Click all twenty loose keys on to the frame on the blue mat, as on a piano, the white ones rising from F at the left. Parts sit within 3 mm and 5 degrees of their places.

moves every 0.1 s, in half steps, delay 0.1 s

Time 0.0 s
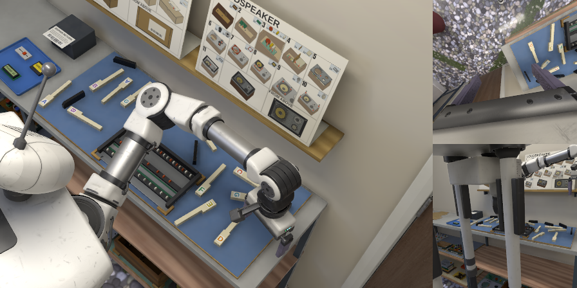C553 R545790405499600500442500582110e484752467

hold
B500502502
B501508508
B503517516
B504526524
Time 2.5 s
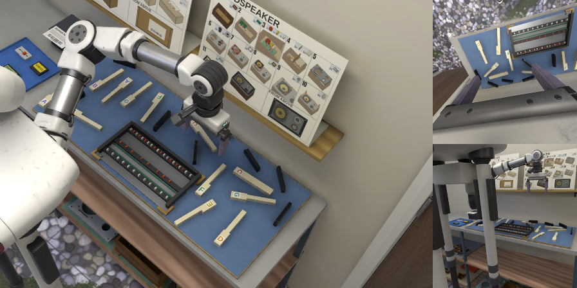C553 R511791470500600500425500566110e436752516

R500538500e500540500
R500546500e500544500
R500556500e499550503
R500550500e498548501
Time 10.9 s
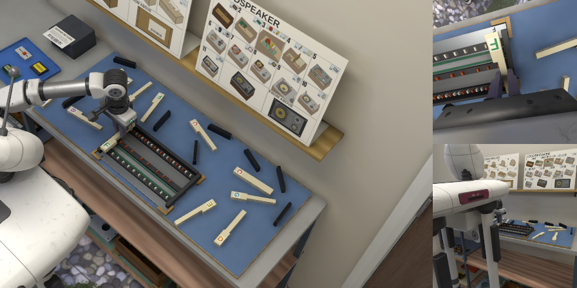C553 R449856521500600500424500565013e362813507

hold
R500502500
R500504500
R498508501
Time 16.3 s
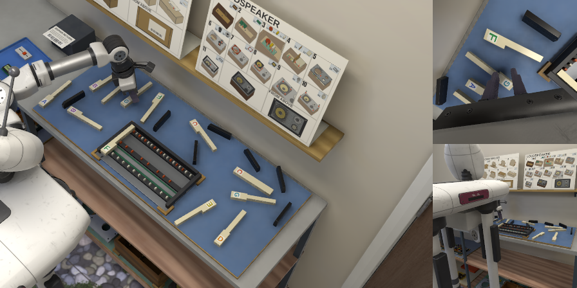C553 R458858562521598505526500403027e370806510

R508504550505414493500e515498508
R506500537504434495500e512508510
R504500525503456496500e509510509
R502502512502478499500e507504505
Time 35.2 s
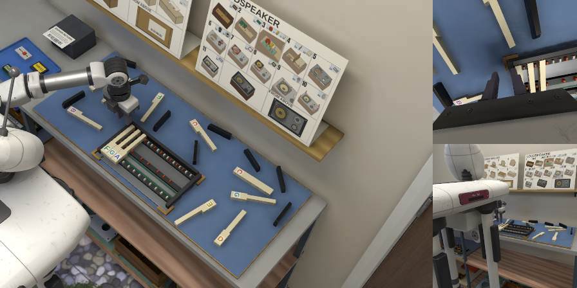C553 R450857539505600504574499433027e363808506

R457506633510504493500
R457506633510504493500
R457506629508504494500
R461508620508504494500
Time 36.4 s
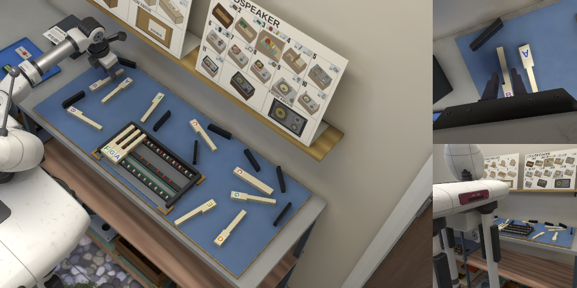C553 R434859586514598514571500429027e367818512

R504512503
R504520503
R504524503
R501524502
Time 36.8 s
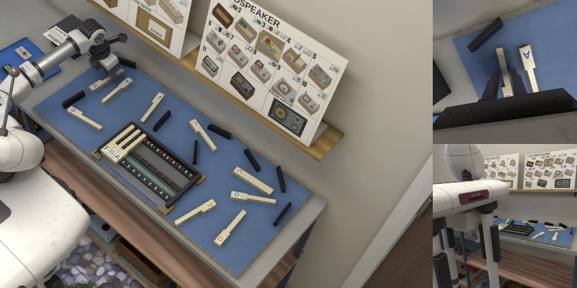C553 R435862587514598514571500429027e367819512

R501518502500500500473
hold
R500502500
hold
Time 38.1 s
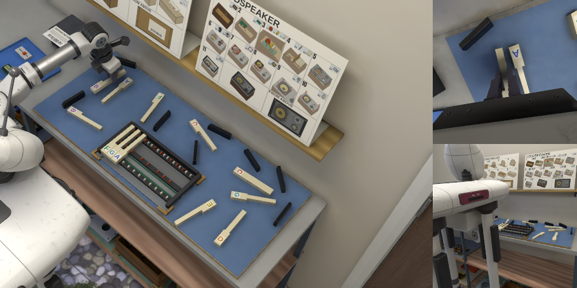C553 R438859580514598515572500430013e365817511

R544484389500498500500
R545488387498496501500
R545488384497496499500
R545488384
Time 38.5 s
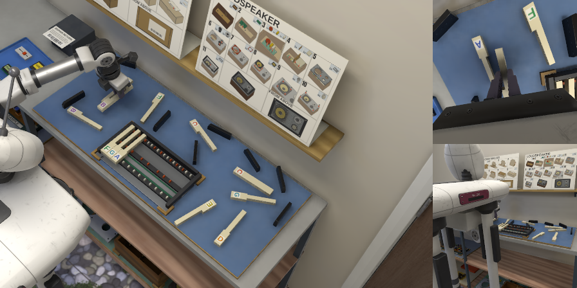C553 R447855555514598515573500432013e360812506

R545492384499498498500
R547494383
R547498383498496501500
R545500384
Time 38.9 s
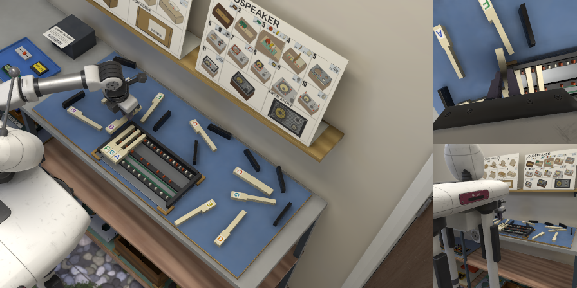C553 R455854534514598515574500433013e360808504

R543504392e523482510
R538508404499498498500e532512526
R528512429e528522528
R517512455e519516519
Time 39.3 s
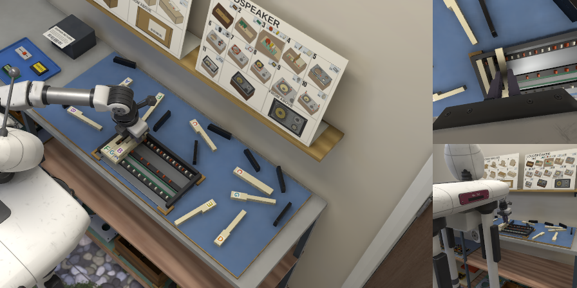C553 R463855512513598515576500435013e366807508

R508506480e510502506
R503504494
R502504499
hold
hold
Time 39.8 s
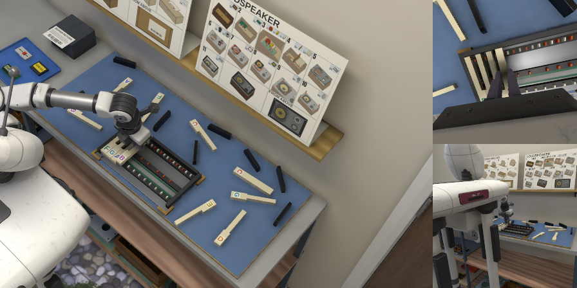C553 R464856510513598515575500434013e367807509

R502502499496498502500
R502502499491498505500
R501500502490498507500
R498500501490500507500
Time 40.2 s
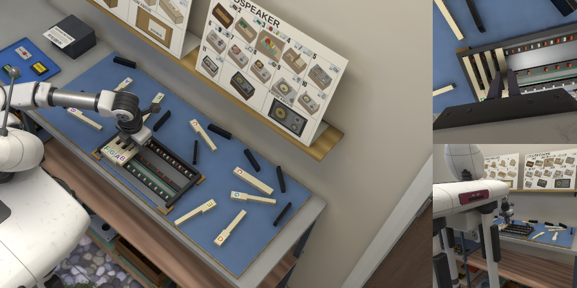C553 R464856509511599511576499435013e369806509

R500500500494500505500
hold
hold
hold
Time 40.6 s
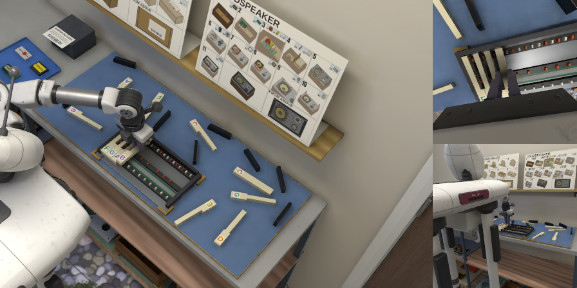C553 R464856509507599508576499435013e371806510

R501504502
R501508502
R500514500
R497516499
R498518501
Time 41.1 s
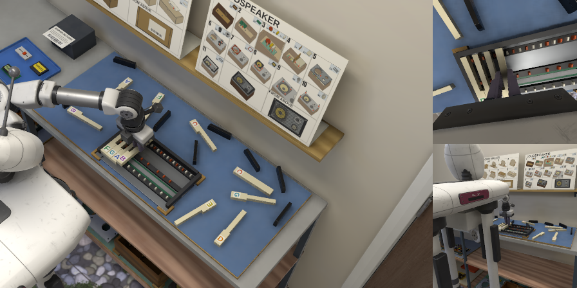C553 R464858510507599508576499435013e371806510

R500520500
R500520500
R500518500
R501518502
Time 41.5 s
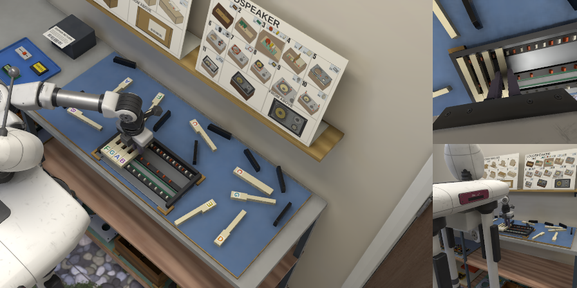C553 R464861510508599508576500435013e370808511

hold
hold
R500510500500500500510
R500504500500500500504
R500502500
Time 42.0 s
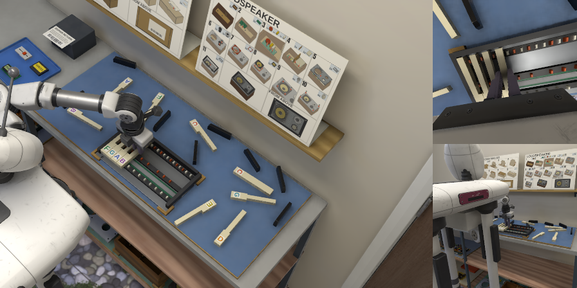C553 R464861510507599509576500435013e370808511

hold
hold
hold
hold
R500486500
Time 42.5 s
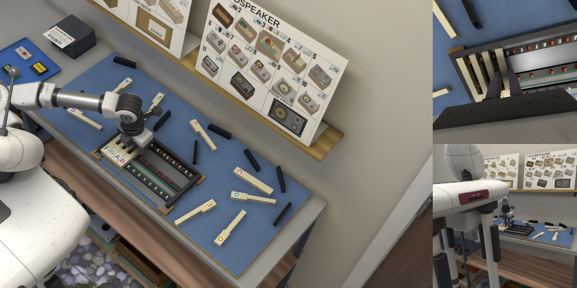C553 R464861510508599508576500435017e370808511

R503476501
R509476504499508503500
R520488508498520505511
R539496514498540510500
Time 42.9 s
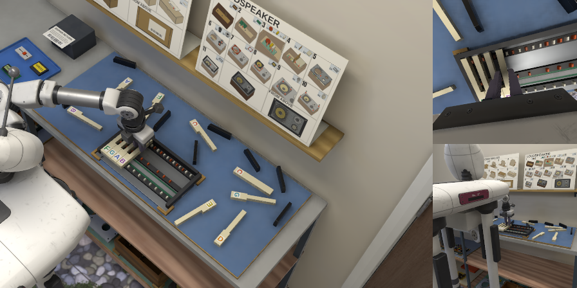C553 R465857510507599508573500432017e371806511

R556496521498560514500
R572496526500574518500
R577498527504580521500
R580500528508584520500
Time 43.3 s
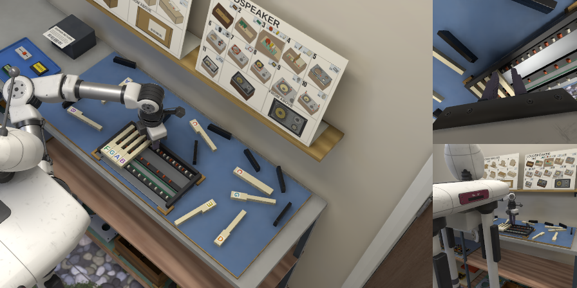C553 R479856515498600507532507406028e391807519

R581500530510584520500
R581500530514584518500
R583498529515584515500
R582498527518584513500
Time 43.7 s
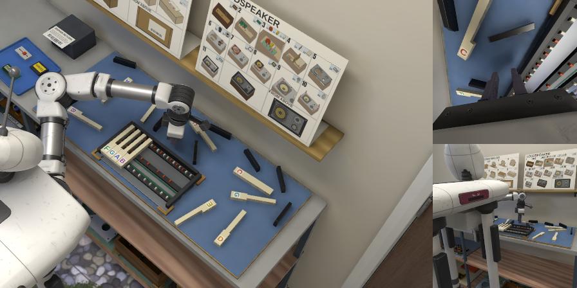C553 R493857520492598516481514403028e406807521

R580500528519582510500
R576500528521578505500
R570500527520572503500
R553498520514556502500
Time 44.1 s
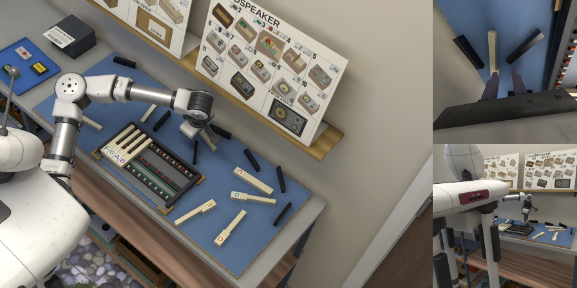C553 R509857526499595531432522430028e420807521

R536500513509538500500
R517500507506518499500
hold
hold
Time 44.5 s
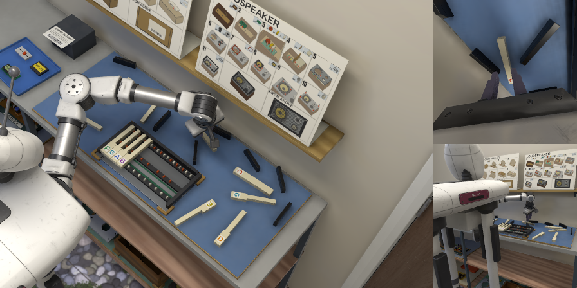C553 R516856528507593537418526450028e423807521

hold
R500506500496500502500
R500514500496500505500
R500524500494500510500
R501528502493500513500
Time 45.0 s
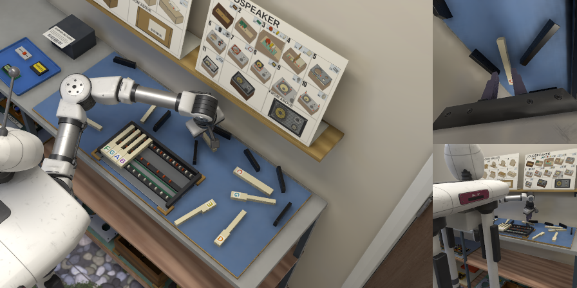C553 R515858528505594535417523449028e424808521

R503526501488500520500
R500520500483500527500
R502514499483500524500
R500510500489500517473
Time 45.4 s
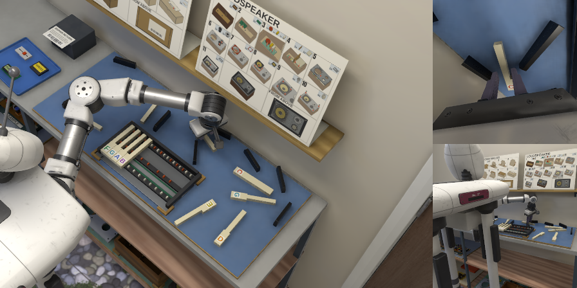C553 R516863528493596528415509448028e430810521

R500506500
hold
hold
hold
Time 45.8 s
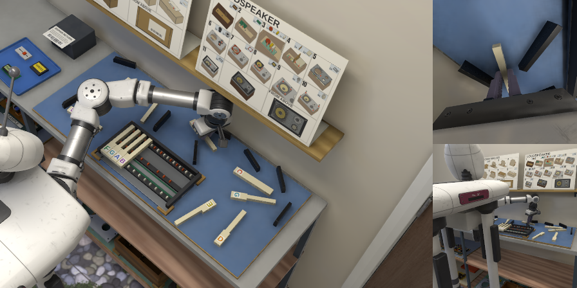C553 R516864528485596523415499448013e434811520

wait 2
R500498500504500495500
R500494500508500489500
R495482498512494480500
R488470495517488476500
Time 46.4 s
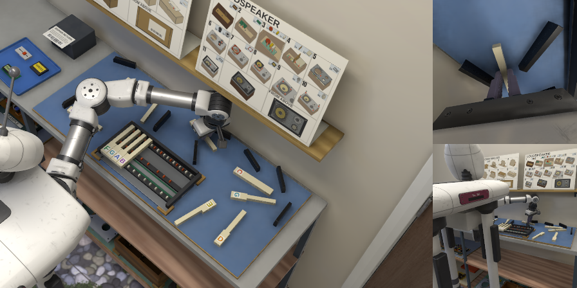C553 R516864528489596525415504448012e433810520

R471460488518470477500e453476500
R456458480512452485500e462476497
R439466473498434492500e470478495
R427476468487424498500
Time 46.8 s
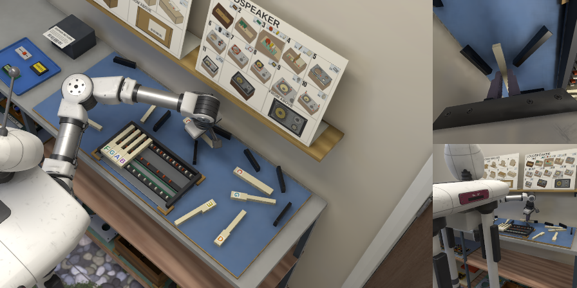C553 R511857526497594534428522434012e424806521

R419486466481416499500
R417490462481412499500
R414496461481408499500
R414500461480408501500
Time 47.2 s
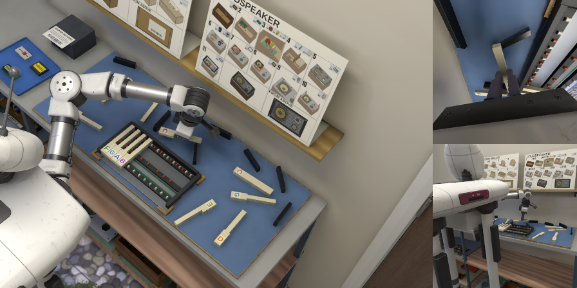C553 R495853519484597519475515404012e416803520

R415504463480408501500
R417506462481408503500
R420508463484412504500
R426510466488420506500
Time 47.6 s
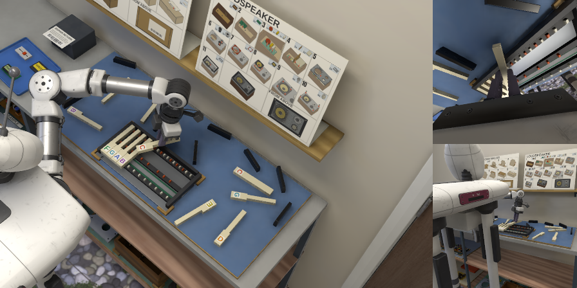C553 R478853512479598495537503407012e401802519

R441510474491438505500
R461508482495458503500
R482504491496478502500
hold
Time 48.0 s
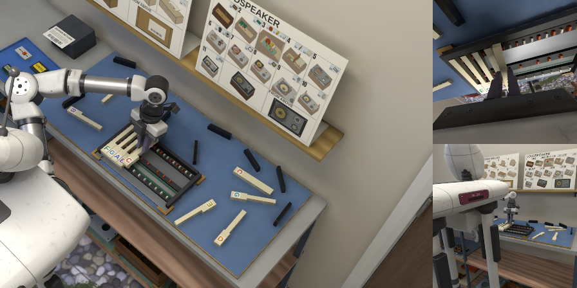C553 R466855506482596479575500434012e386800515

R500500500
hold
hold
R500504500
R500508500
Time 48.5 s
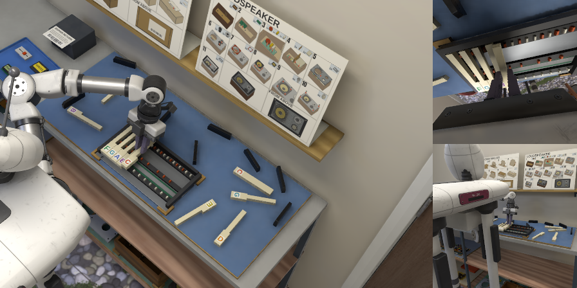C553 R465855506482596478576500435012e386800515

R500514500
R500516500
R498516501
R498512501
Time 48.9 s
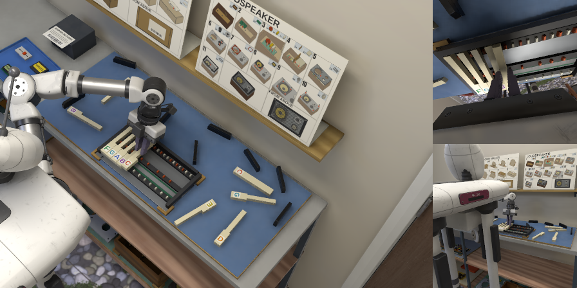C553 R465857506482596478576500435012e386801515

R500506500
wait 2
R500502500500500500510
R500502500500500500504
hold
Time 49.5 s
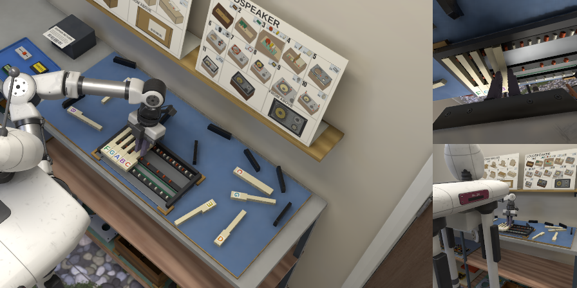C553 R465859506481596478576500435012e386802515

hold
hold
hold
hold
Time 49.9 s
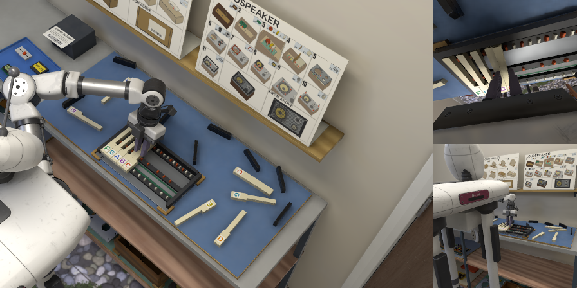C553 R465859506482596478576500435016e386802515

hold
R500494500
R502488499
R509488491
R514496484
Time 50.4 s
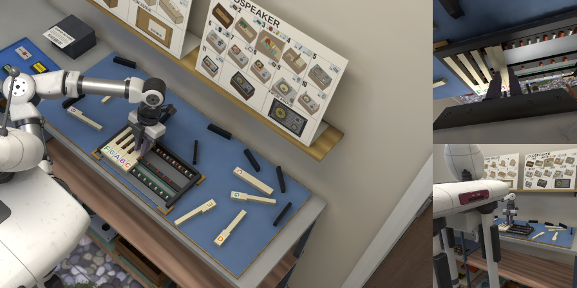C553 R465857506482596478576500435016e386801515

R513504486
R508512494
R502516499
R499518498
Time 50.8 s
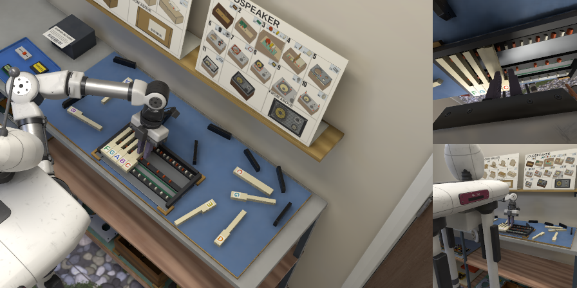C553 R468858503482596478576500435016e388801516

R499516498
hold
hold
R499502498
R501490497
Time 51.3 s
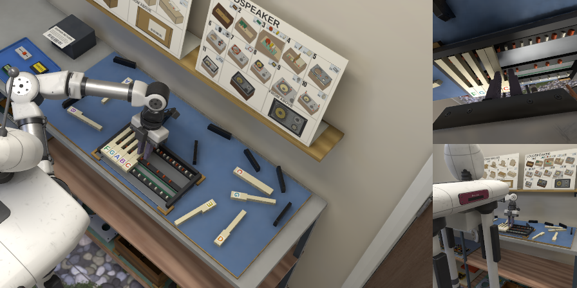C553 R468859503482596479576500435017e389801516

R511486490499500498500
R527488479501498497512
R557494459504498495500e550516522
R581498440508498494500e576516526
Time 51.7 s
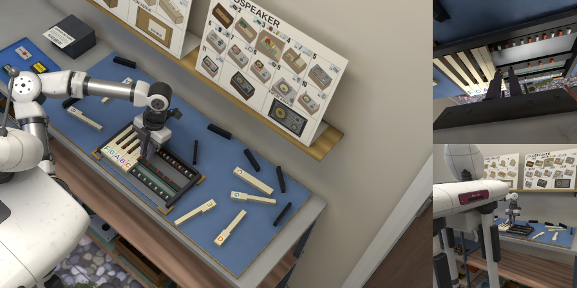C553 R471857501483596479576500435016e390800516

R599500426510498493500e600514522
R604500419510498493500e612512516
R608500417509498491500e621510507
R609502419509498491500e625518502
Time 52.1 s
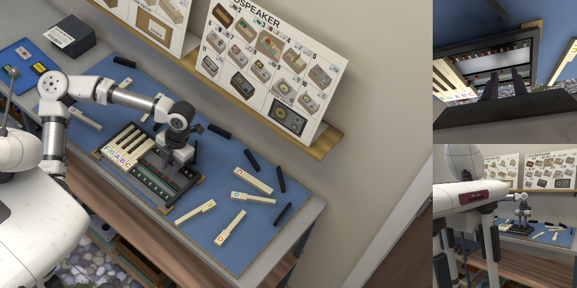C553 R493857484488598486577500436028e415804520

R609504419509498491500e628512490
R609506419509498491500e625498476
R608506417509498491500e622488461
R606508418511498492500e625514459
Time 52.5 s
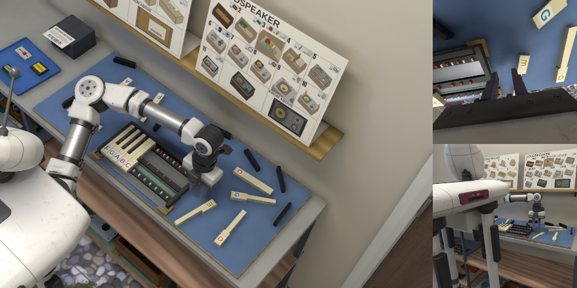C553 R512857469493599491578500437028e434805518

R603510421510498493500e621524455
R598510429509498491500
R575506445507498492500
R550504462
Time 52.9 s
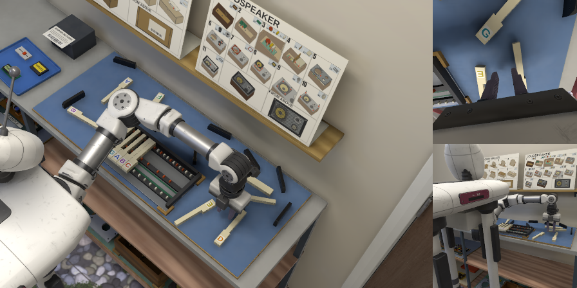C553 R532859454498600498579501438028e458807508

R526504484
R509502495502500499500
R501500502
hold
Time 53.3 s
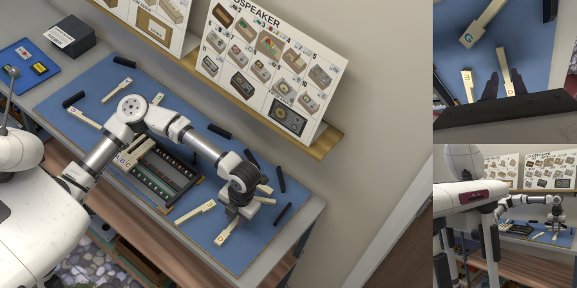C553 R537860450499600500579501439028e465806503

hold
hold
R500506500
R502512499
R502520499
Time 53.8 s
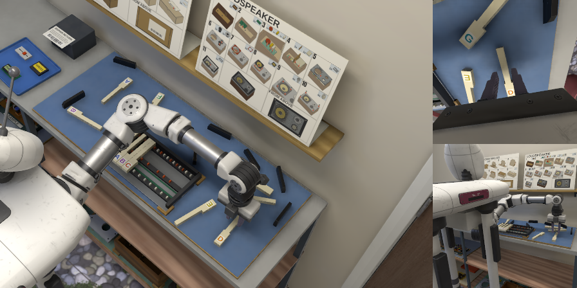C553 R537860450499600500579501439028e465806503

R500524500
R500522500499500498500
R500516500499500498472
R500508500
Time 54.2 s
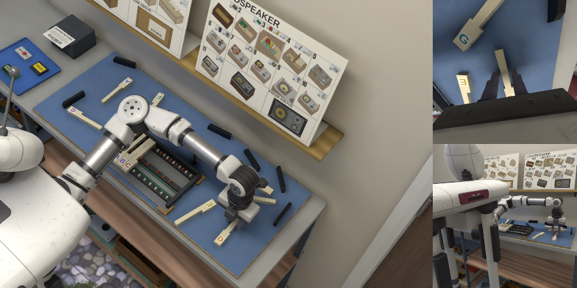C553 R537865450500600499579500439028e465808504

hold
hold
hold
hold
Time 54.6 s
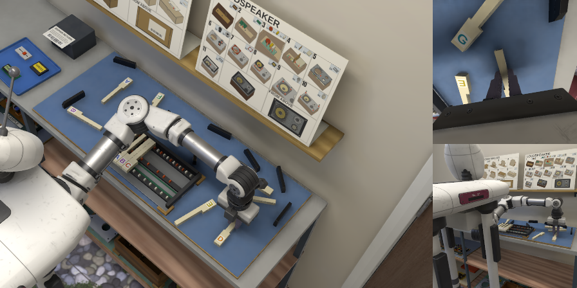C553 R537865450500600499579500439014e465808504

hold
R496492502
R490482507
R474472523
R452466538
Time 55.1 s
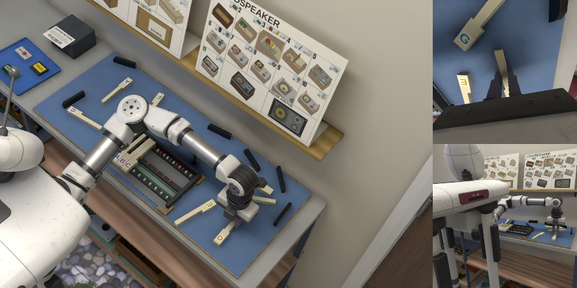C553 R536863451500600499579500438014e462807506

R430466557500502500500
R416472569
R406478576e394500548
R403482578499502503500e390506544
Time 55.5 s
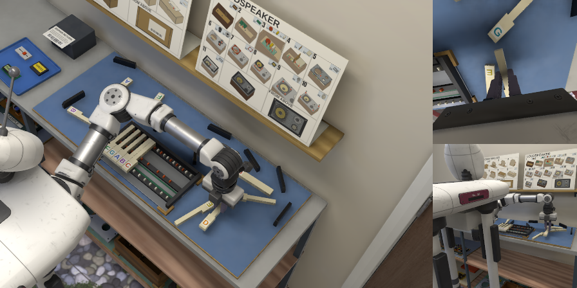C553 R524857461500600499578499438014e450804512

R403486578e386510537
R403490578501502502500e381512531
R402496580501502502500e380520524
R402498580
